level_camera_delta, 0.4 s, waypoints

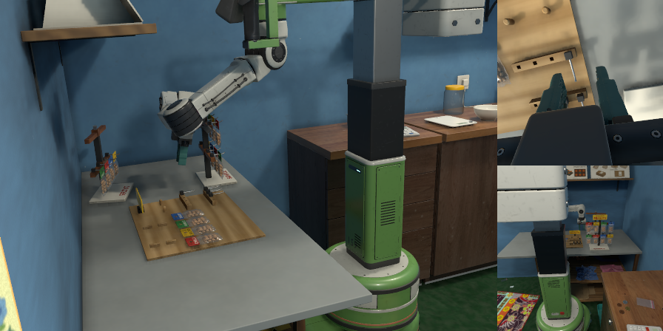R -285 502 1768, -19 98 -6, -28 0 96, 38. Base. Camera 1459, -2 29 96, 100 6 0

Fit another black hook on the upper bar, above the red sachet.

R585579507502493494500 B500500500
